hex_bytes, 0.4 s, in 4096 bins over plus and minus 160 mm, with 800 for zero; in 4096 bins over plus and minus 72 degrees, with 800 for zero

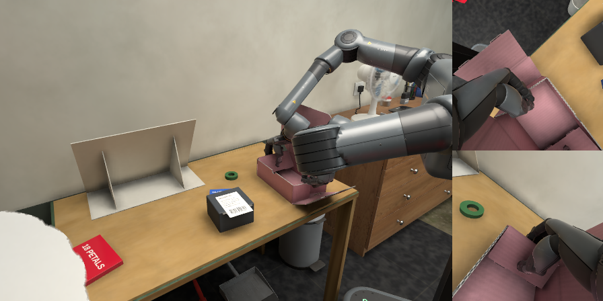R 179 523 1043, -2 100 8, -42 -8 90, 36, tips 16 17 124, 26 70 125, 6 69 125, -13 40 66. L 263 506 858, -42 64 64, -19 -75 63, 0, tips 17 -39 123, 24 -51 125, 6 -48 123, -13 -46 118. Base. Camera 592, -1 41 91, 100 3 0

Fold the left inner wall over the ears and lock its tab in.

80784582A7B58007FFB037FE8297F97F47C380080080F7EF800800800800800800800800800FFF80080080080280C7FD800800800800800800800800800
